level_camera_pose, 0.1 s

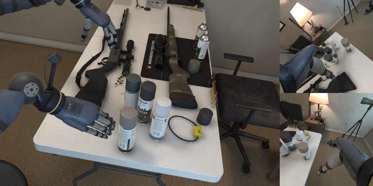R -81 562 517, 17 89 43, 96 -5 -27, 96, tips 15 -12 123, 21 106 124, 4 106 125, -13 107 122, -28 104 102. L -104 491 826, 0 100 0, -97 0 25, 96, tips 15 8 124, 21 -102 125, 4 -103 125, -12 -103 122, -28 -102 104. Camera 879, 7 65 75, 100 -10 0
R480640379517589543596495473096t500500500i500500500m500500500r500500500l500500500 L474623457500600500403500525096t500500500i500500500m500500500r500500500l500500500

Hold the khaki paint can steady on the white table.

R484649383523581554595495468096 L481629448500600500404500528096
